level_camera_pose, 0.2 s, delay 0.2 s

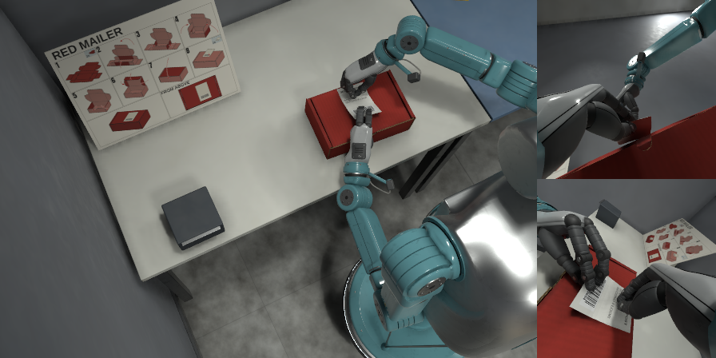R 228 1246 692, 1 100 -8, -99 0 -11, 0, tips 14 42 123, 21 52 125, 4 51 125. L 250 1236 625, 19 35 92, 15 91 -38, 0, tips 15 -40 124, 21 -50 125, 4 -52 125. Base. Camera 2122, 0 94 34, 100 0 0
R557812423501600492401500489000t500500500i500500500m500500500 L562809406519535592515591462000t500500500i500500500m500500500 B500500500

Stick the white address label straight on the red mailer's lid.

R557816423501600492401500489000t501502500i500498500 Lt501493498i499505498m500502499
